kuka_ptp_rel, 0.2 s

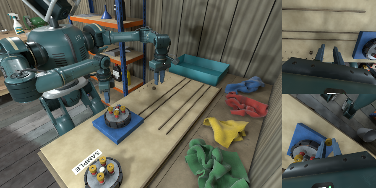R joints 90 13 -92 106 -90 89 46, 359 20 97, -1 0 -100, -73 68 0, 21. L joints 93 44 -85 85 92 -97 -150, 523 247 163, 1 -1 -100, -20 -98 1, 28. Torso joints 360. Base. Camera 917 -359 567, -54 63 -56, 76 65 -1

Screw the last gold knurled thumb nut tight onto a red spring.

R: PTP_REL {A1 0.70, A2 0.20, A3 0.82, A4 -1.10, A5 0.86, A6 0.77, A7 -19.00}
R: GRIP(0.0)
